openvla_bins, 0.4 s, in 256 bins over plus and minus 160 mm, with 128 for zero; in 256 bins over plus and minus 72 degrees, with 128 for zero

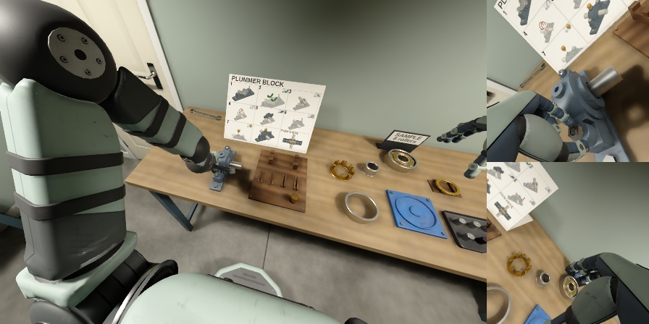R 442 -16 336, 0 62 79, 25 -76 60, 81, tips 13 -10 103, 18 89 104, 3 90 105, -11 90 102. L -105 31 626, 1 63 78, 2 78 -63, 13, tips 13 -22 104, 13 -57 105, 5 -37 62, -8 -34 56. Base. Head 14 52. Camera 598, 0 -62 -79

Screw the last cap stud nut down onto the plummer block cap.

129 128 128 128 128 128 255 128 128 128 128 128 128 128 128 128 128 128 128 128 128 129 129 80 69 21 128 124 128 128 130 128 128 128 128 128 128 128 128 128 128 128 128
